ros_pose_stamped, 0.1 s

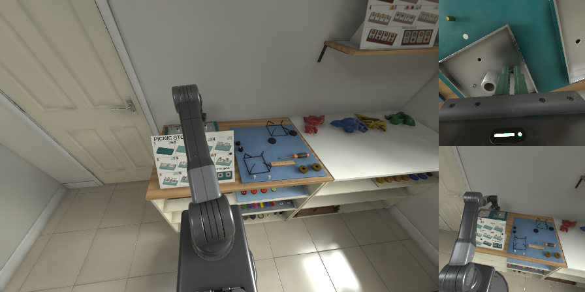R 773 46 72, 0 0 -100, 26 96 0, 7. Base. Head -6 46. Camera -86 -8 759, 69 -8 -72, -11 -99 0
pose: {position: {x: 0.7732, y: 0.0465, z: 0.0720}, orientation: {x: -0.134, y: -0.991, z: 0.000, w: 0.001}}
gripper: {position: 0.0074}
base: {forward: 0.0000, left: 0.0000, turn_left: 0.000}
head: {pan: -0.108, tilt: 0.802}

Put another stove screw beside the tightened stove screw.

pose: {position: {x: 0.7732, y: 0.0460, z: 0.0722}, orientation: {x: -0.369, y: -0.929, z: 0.001, w: 0.001}}
gripper: {position: 0.0003}
